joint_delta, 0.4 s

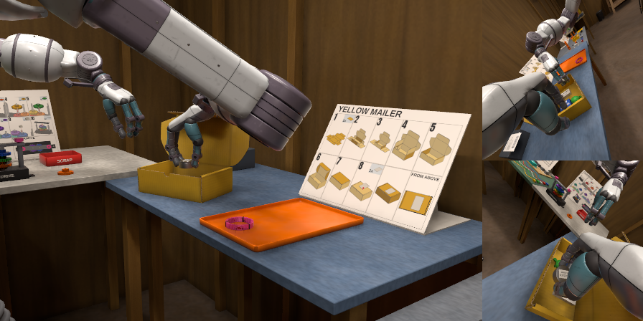R joints 59 39 -56 103 79 -69 -43, 606 -54 110, 4 -1 -100, -1 100 -1, 38, tips 22 27 153, 30 86 154, 6 85 154. L joints 81 62 -81 104 115 -48 -67, 620 196 174, 11 -17 -98, -1 98 -17, 20, tips 21 -38 153, 30 -78 154, 6 -78 154. Torso joints 529. Base. Camera -427 -907 362, 83 53 -19, 54 -84 0

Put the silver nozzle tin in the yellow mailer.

R493498499493497509491486t501513498i500492498m500495499 L499500500499500500499501t500500500i500500500m500500500 B500500500
